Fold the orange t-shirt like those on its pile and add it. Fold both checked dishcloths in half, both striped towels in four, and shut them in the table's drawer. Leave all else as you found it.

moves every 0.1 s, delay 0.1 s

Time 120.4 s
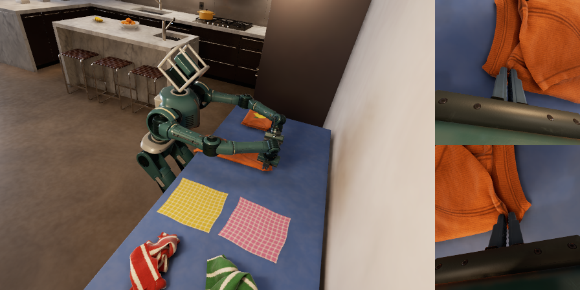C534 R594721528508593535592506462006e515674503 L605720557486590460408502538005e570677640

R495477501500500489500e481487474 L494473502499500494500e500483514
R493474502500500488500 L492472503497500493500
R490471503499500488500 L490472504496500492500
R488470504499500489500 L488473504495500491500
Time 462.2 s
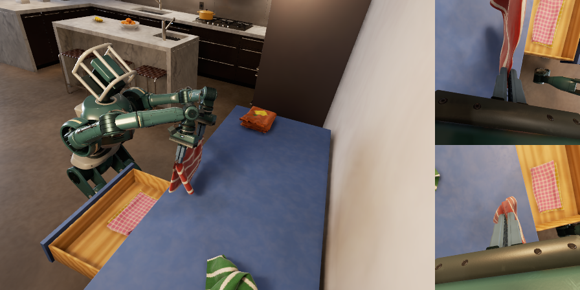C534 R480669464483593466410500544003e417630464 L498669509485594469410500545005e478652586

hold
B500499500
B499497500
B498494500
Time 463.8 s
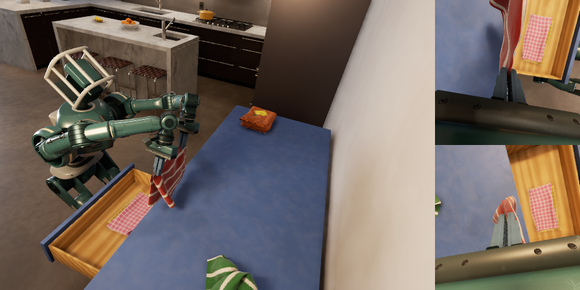C534 R459669441483593466410500544003e396630441 L478669486485594469410500544005e458652564

B486463500
B486462500
B487462500
B487463501
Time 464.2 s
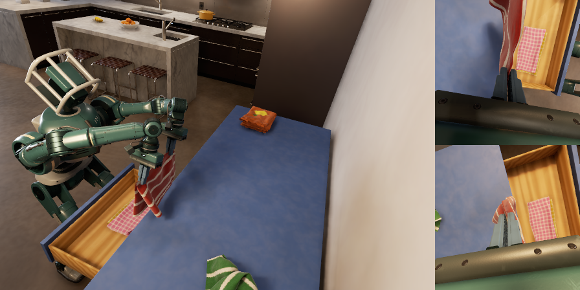C534 R447669428483593466410500544003e384630428 L466669473485594469410500544005e446652550

B487463501
B487464500
B487465500
B488467500
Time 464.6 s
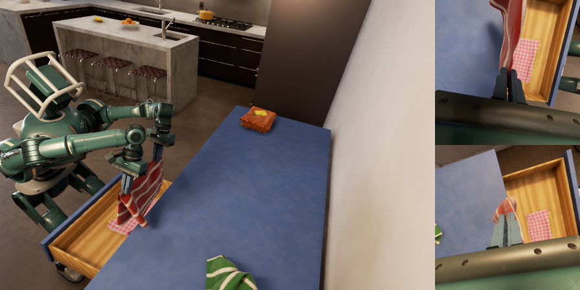C534 R436669415483593466410500544003e373630415 L454669460485594469410500544005e434652538

B489469500
B490472500
B491474500
B492477500
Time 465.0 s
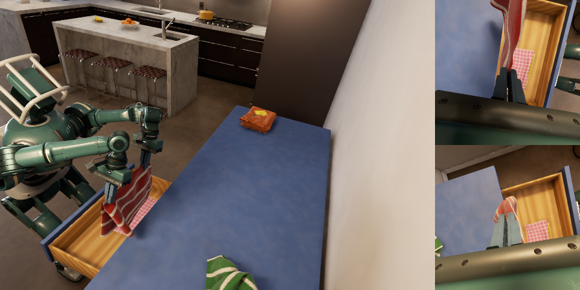C534 R426669404483593466410500544003e363630404 L444669449485594469410500544005e424652527

B493480500
R500500500 B494483500
B495486501
B496489501
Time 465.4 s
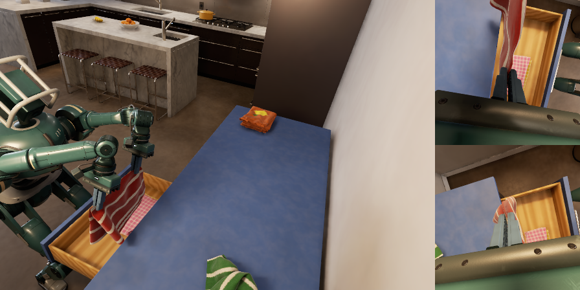C534 R420669397483593466410500544003e357630397 L438669442485594469410500544005e418652519

B497493500
hold
hold
hold
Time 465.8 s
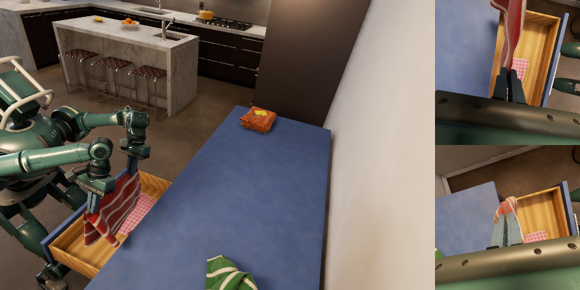C534 R417669394483593466410500544003e354630394 L435669439485594469410500544005e415652517

hold
hold
hold
hold
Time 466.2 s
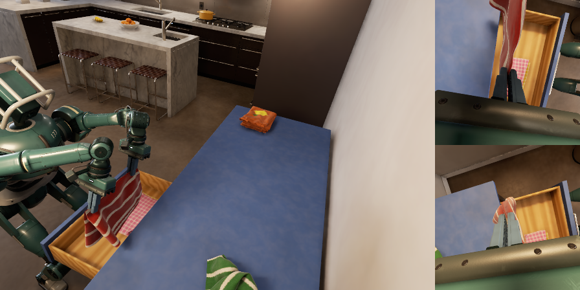C534 R417669394483593466410500544003e354630394 L436669440485594469410500544005e415652517

hold
hold
R497503502 L497504502
R493507504 L493508503
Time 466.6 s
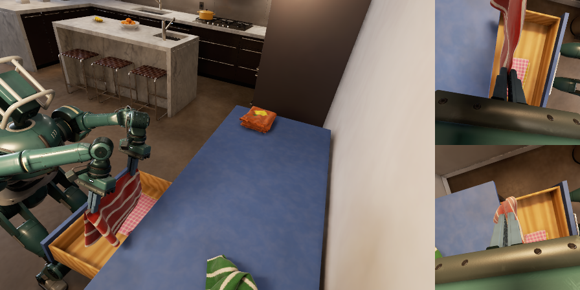C534 R417669394483593466410500544003e354630394 L436669440485594469410500544005e415652517

R489511505 L490511505
R487514506 L489513506
R487517507 L488517506
R488520506 L488521507
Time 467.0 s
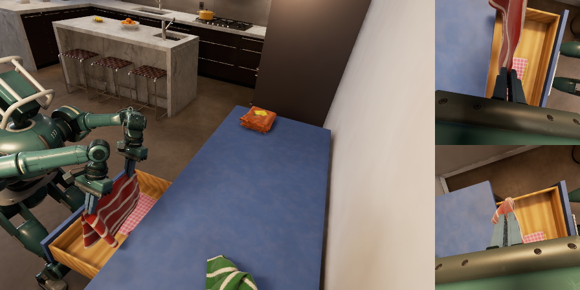C534 R413674396483592466410500544003e351629390 L432674442485594469410501544005e417656522

R491522504501501500500 L492523505
R495524503 L496525502
R498526501 L498526501
R499527500 L499527501
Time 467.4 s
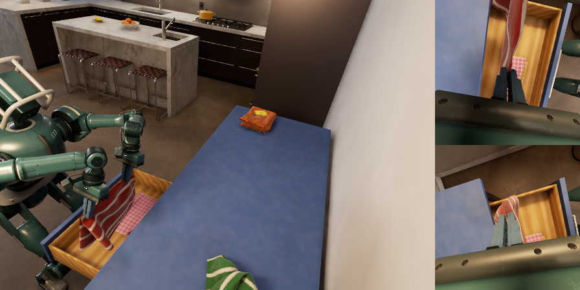C534 R409684399483593467410500545003e349631386 L428684444485594469410501544005e419662528

R500528500 L500528500
R500529500 L500528500
R500528500 L500527500
R501526500 L500526500
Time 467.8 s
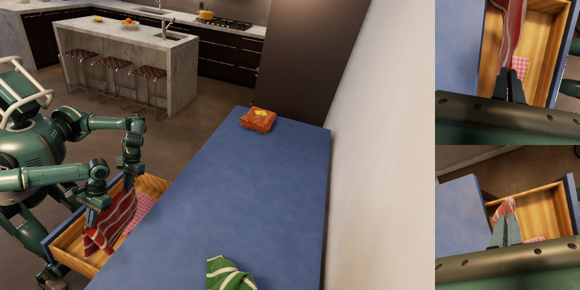C534 R409696399483593467410500544003e351636384 L428696444485594469410500544005e420669530

R503524499 L503524499
R507523497 L507523498
R512521495 L512521496
R515519494 L516519495
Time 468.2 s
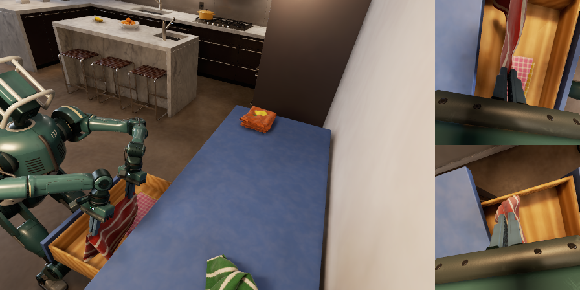C534 R411707398483593467410500545003e354641383 L429707443485594469410500544005e420674531

R516516494 L516516494
R515513494 L515513494
R513510495 L513510496
R510508497 L510507497
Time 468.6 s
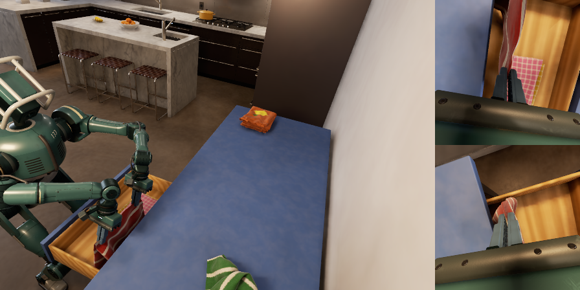C534 R417714395483593467410500545003e359646385 L436714440485594469410500544005e420677527

R505504498 L505504498
L501501499
hold
hold
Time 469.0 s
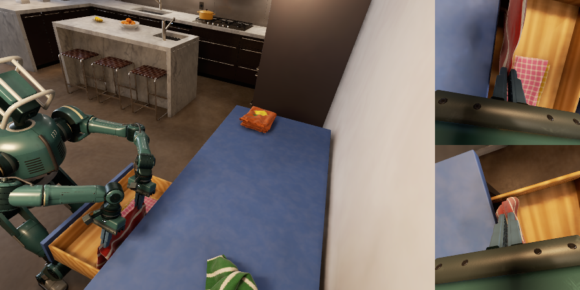C534 R420717394483593467410500544003e360648386 L439717439485594469410500544005e420678525

hold
hold
R500499501
hold
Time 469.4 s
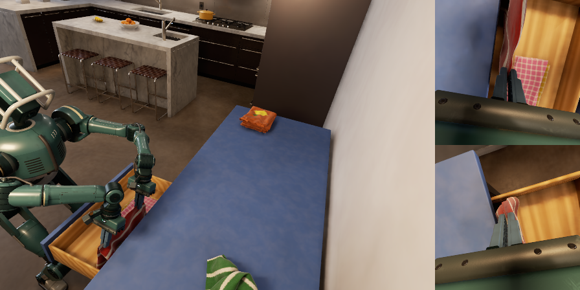C534 R420717394483593467410500544003e360648386 L439717439485594469410500544005e420678525

hold
hold
hold
hold
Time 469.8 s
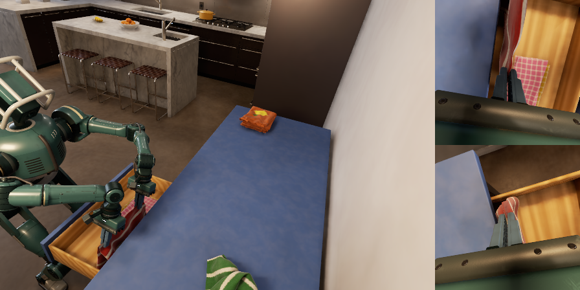C534 R420716394483593467410500544003e360648386 L439716439485594469410500544005e420678525

hold
hold
hold
R480510508 L480510507
R461521515e486492484 L461521515
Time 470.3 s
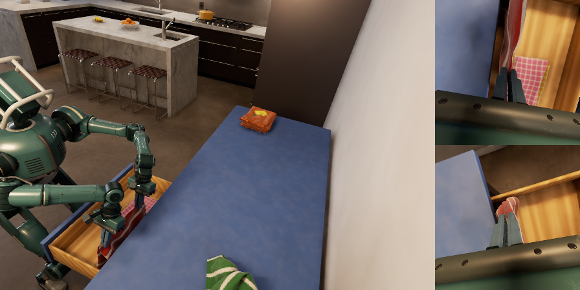C534 R419717395484593467410500545003e360648386 L438717440485594469410501544004e420678525

R455522517 L454523518
R456521517 L456522516
R461524515 L462525514
R467528512 L467528512
